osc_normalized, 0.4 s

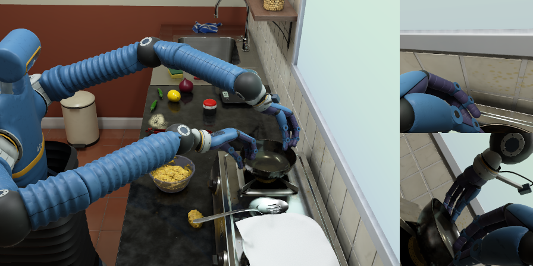R 841 -281 225, 62 2 -78, 68 48 55, 22, tips 15 23 145, 23 59 142, 7 59 142, -10 63 137. L 995 -190 223, 25 -46 -85, -78 -62 11, 21, tips 15 -23 144, 23 -58 142, 7 -58 142, -10 -56 137. Camera 678 -1351 989, 2 85 -53, 100 -2 2

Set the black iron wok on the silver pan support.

[-0.335, -0.020, 0.271, 0.000, 0.000, 0.000, 0.15, 0.000, -0.069, -0.005, 0.006, 0.066, 0.003, -0.002, 0.077, 0.004, 0.000, 0.071, 0.000, -0.138, 0.181, 0.269, 0.000, 0.000, 0.000, 0.13, 0.001, 0.061, -0.005, 0.001, -0.075, 0.000, -0.006, -0.079, -0.001, 0.000, -0.085, 0.002]
